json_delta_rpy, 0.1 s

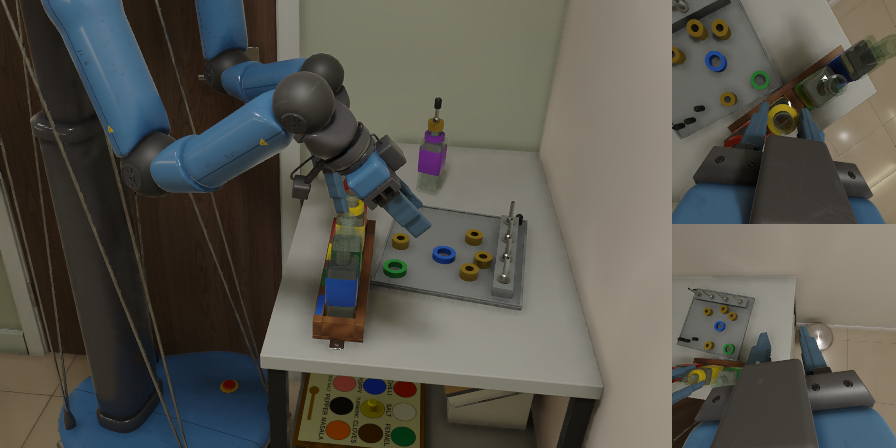R 609 -247 291, 60 29 -74, 44 -90 0, 42. L 454 -20 151, 36 -23 -90, -54 -84 0, 42. Base. Camera 771 -1067 807, -26 80 -54, 94 33 2

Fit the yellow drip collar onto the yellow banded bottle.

{"left": {"grip": 0.59}}
